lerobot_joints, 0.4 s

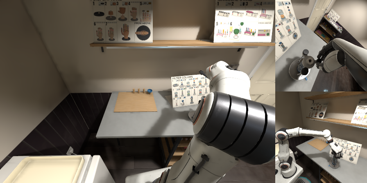R joints 45 4 97 -50 66 42, 411 -475 1111, 0 -1 -100, -4 -100 1, 18, tips 22 47 176, 34 86 178, 9 86 178, -14 57 94, -30 56 85. Torso joints 469. Base. Camera 27 140 1553, 81 -14 -57, -17 -99 0
{"j1.pos": 45.3, "j2.pos": 4.1, "j3.pos": 96.5, "j4.pos": -50.3, "j5.pos": 65.9, "j6.pos": 42.0, "grip.pos": 13, "thumb_x.pos": 21.8, "thumb_y.pos": 47.1, "thumb_z.pos": 176.5, "index_x.pos": 33.8, "index_y.pos": 85.9, "index_z.pos": 177.9, "middle_x.pos": 9.3, "middle_y.pos": 86.4, "middle_z.pos": 178.4, "ring_x.pos": -13.8, "ring_y.pos": 56.7, "ring_z.pos": 93.9, "little_x.pos": -29.8, "little_y.pos": 55.8, "little_z.pos": 85.0, "t1.pos": 468.6, "forward.pos": 0.0, "left.pos": 0.0, "turn_left.pos": 0.0}

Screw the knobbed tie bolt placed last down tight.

{"j1.pos": 39.9, "j2.pos": 16.6, "j3.pos": 81.0, "j4.pos": -69.2, "j5.pos": 100.1, "j6.pos": 62.7, "grip.pos": 1, "thumb_x.pos": 22.6, "thumb_y.pos": 52.5, "thumb_z.pos": 175.8, "index_x.pos": 32.9, "index_y.pos": 81.1, "index_z.pos": 176.5, "middle_x.pos": 8.5, "middle_y.pos": 79.0, "middle_z.pos": 175.6, "ring_x.pos": -13.8, "ring_y.pos": 56.7, "ring_z.pos": 93.8, "little_x.pos": -30.0, "little_y.pos": 55.9, "little_z.pos": 84.5, "t1.pos": 468.7, "forward.pos": 0.0, "left.pos": 0.1, "turn_left.pos": 0.0}
